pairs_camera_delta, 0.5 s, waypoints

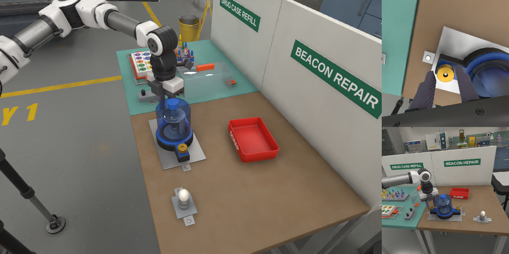R -77 -62 779, -1 74 68, 75 45 -48, 33. Camera 1322, 1 -74 -68

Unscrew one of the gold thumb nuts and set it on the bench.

position x=+0 y=+1 z=+0 rotation rx=+0.0 ry=+46.9 rz=+43.4
